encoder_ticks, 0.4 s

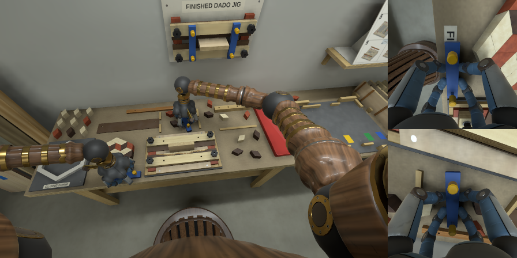R joints 24 64 -94 83 65 -83 1, 701 -30 -13, 0 0 -100, 51 86 0, 40, tips 0 -30 177, 30 2 177, 2 29 177, -29 -2 177. L joints 68 87 -133 134 54 -64 -59, 398 304 -12, 0 0 -100, 71 70 0, 40, tips 0 31 177, 29 -2 177, 2 -29 177, -29 2 177. Torso joints 445. Base. Camera 107 -7 787, 55 -7 -83, -13 -99 0
2326,2781,980,2990,2785,1101,2065,40,0,-30,177,30,2,177,2,29,177,-29,-2,177,2819,3036,534,3576,2666,1325,1381,40,0,31,177,29,-2,177,2,-29,177,-29,2,177,445,0,0,2048

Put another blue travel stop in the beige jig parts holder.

2326,2782,980,2991,2785,1101,2065,45,0,-33,177,33,2,176,1,32,177,-31,-1,177,2820,3036,533,3575,2667,1327,1380,46,0,33,177,32,-2,177,1,-31,177,-32,1,177,445,0,0,2048
